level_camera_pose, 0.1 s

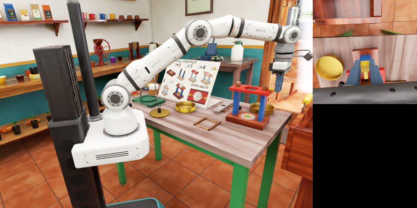R 523 278 823, 0 100 -1, -68 -1 -73, 17. Base. Camera 477, -2 36 93, 100 6 0
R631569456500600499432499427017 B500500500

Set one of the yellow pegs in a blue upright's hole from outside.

R630570457500600499432500427007
